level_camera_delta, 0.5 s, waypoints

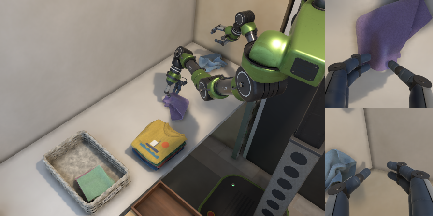R 313 968 1524, -62 51 60, -37 -86 35, 33, tips 0 -26 146, 12 24 147, -12 24 147. L 68 1167 1254, 0 100 0, -69 0 -72, 34, tips 0 27 145, 12 -24 146, -12 -25 146. Base. Camera 2050, 1 72 70, 100 -1 0

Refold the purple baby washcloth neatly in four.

R500500500500500500501t500500500i500500500m500500500 L497485503500500500505t500502501i500497500m500497500 B500500500
